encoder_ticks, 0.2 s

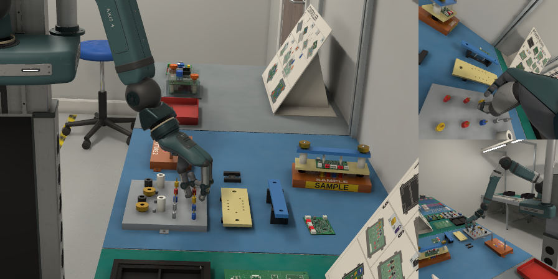R joints -52 53 107 -21 0, 402 468 36, 4 5 -100, 61 79 7, 8, tips 15 30 125, 15 62 125, 6 44 74. Torso joints 748. Base. Camera 1737 320 679, -93 12 -36, 11 99 4
1453,2651,3262,1814,2049,8,15,30,125,15,62,125,6,44,74,748,0,0,2048

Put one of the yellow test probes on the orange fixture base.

1454,2665,3256,1805,2048,8,15,30,125,15,63,126,6,44,75,748,0,0,2048
